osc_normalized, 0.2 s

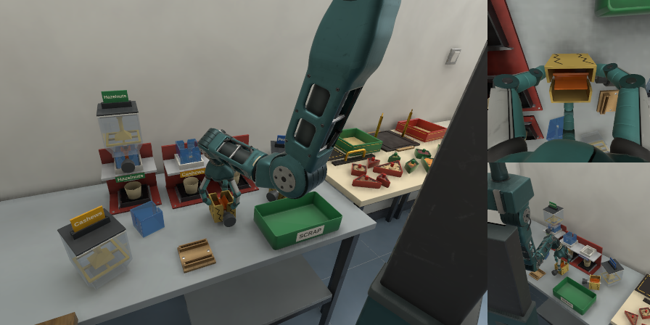R 433 -63 78, -2 -1 -100, -57 82 0, 75, tips 0 -45 152, 44 25 152, -36 21 152. Base. Camera -94 402 611, 60 -64 -49, -71 -70 4

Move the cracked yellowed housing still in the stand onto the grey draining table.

[-0.004, 0.010, -0.086, 0.000, 0.000, 0.000, 0.18, 0.000, -0.019, 0.008, 0.025, 0.019, 0.012, -0.025, 0.012, 0.008, 0.000, 0.000, 0.000]
